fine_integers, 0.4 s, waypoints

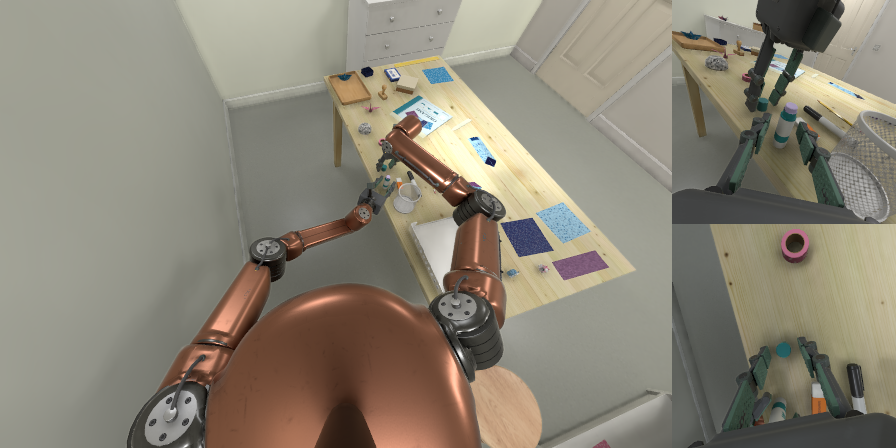R 742 -441 770, 25 0 -97, 0 -100 0, 50. L 649 -405 775, 62 -73 -29, -76 -65 0, 47. Camera 141 -19 1576, 43 -13 -90, -29 -96 0
74244,-44086,76991,-31149,5,-3924,4953,64889,-40477,77463,19821,-9145,14725,4672

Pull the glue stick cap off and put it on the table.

73367,-44089,83818,-31149,8,-3937,4953,60716,-35487,79471,19812,-9138,14729,4673
